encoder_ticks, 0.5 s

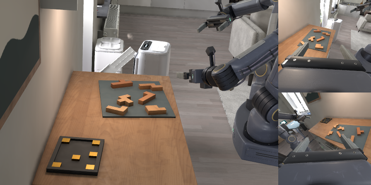R joints 44 -1 3 101 53 98 80, 365 -288 1133, 35 90 -27, 86 -42 -27, 110. L joints 36 -9 -5 121 57 79 58, 354 249 1081, 53 -79 -31, -83 -56 0, 110. Torso joints 447. Base. Camera 196 1711 1597, 22 -90 -38, -96 -27 7
2552,2042,2077,3195,2651,3158,2958,110,2463,1941,1994,3421,2693,2947,2708,110,447,0,0,2048

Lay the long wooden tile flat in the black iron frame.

2552,2042,2077,3195,2651,3158,2957,110,2463,1941,1995,3420,2693,2947,2709,110,447,45,-18,1866
